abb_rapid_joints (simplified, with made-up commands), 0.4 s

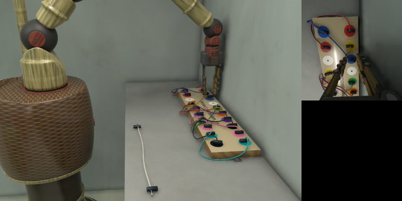R joints 8 38 24 68 -1 48 99, 740 -100 70, 4 -1 -100, 96 -29 4, 35. Torso joints 206. Base. Camera 56 -1056 475, 35 86 -37, 93 -37 0
MoveAbsJ [7.9,38.0,23.8,67.7,-0.6,48.1,99.4], v10, fine, tool0;
g_MoveTo 35.2;
Set_torso [206.4];
Set_base [0.0,0.0,0.0];

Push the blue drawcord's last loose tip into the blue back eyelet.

MoveAbsJ [7.9,38.0,23.8,67.7,-0.6,48.0,99.4], v10, fine, tool0;
g_MoveTo 14.2;
Set_base [0.1,0.0,0.0];
